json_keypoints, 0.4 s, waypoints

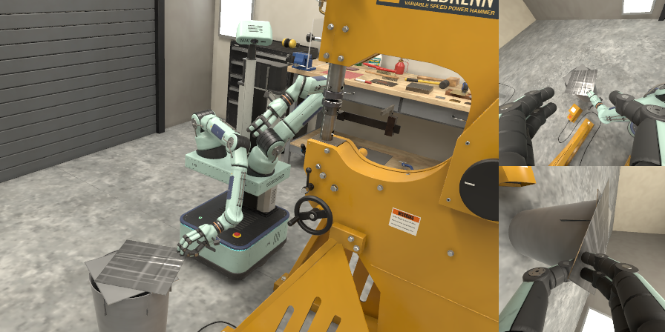R 656 185 433, 85 -32 -42, 39 -14 91, 0, tips 0 -12 177, 15 7 176, -15 7 176. L 391 327 994, 64 -42 -65, -71 -65 -28, 96, tips 0 60 176, 15 -58 178, -15 -58 178. Camera 1869 1319 1635, -76 -51 -42, -58 81 8
{"right": {"points": [553.6, 223.0, 482.5, 652.1, 186.6, 423.6, 659.9, 183.8, 441.8], "thumb": [0.0, -11.8, 176.9], "index": [15.2, 7.3, 176.1], "middle": [-15.2, 7.3, 176.1]}, "left": {"points": [314.2, 377.2, 1071.6, 349.6, 289.6, 977.7, 431.5, 364.9, 1009.7], "thumb": [0.0, 60.0, 176.4], "index": [15.2, -58.2, 178.2], "middle": [-15.2, -58.2, 178.0]}}

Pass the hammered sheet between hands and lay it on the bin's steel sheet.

{"right": {"points": [585.0, 211.5, 481.0, 683.1, 175.8, 421.1, 691.1, 172.9, 439.2], "thumb": [0.0, 13.5, 163.3], "index": [15.2, -8.6, 168.3], "middle": [-15.2, -9.6, 168.2]}, "left": {"points": [313.9, 377.2, 1071.7, 349.1, 289.4, 977.8, 431.4, 364.9, 1009.9], "thumb": [0.0, 60.3, 176.4], "index": [15.2, -58.2, 178.1], "middle": [-15.2, -58.4, 178.0]}}
